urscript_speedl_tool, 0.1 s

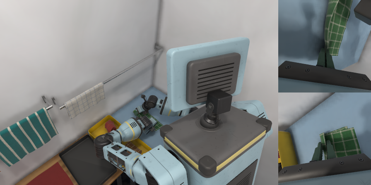R 6 1077 866, -52 84 15, 72 34 60, 14. L 119 1070 729, 30 86 42, 67 -50 55, 2. Base. Camera 1099, 2 70 72, 100 -2 0

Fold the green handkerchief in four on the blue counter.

speedl(in_tool([0.011, -0.039, 0.022, 0.00, 0.00, 0.00]), a=5) # right
rq_move(222) # right
speedl(in_tool([0.000, 0.000, 0.000, 0.00, 0.00, 0.00]), a=5) # left
rq_move(248) # left
set_base([0.000, 0.000, 0.00])
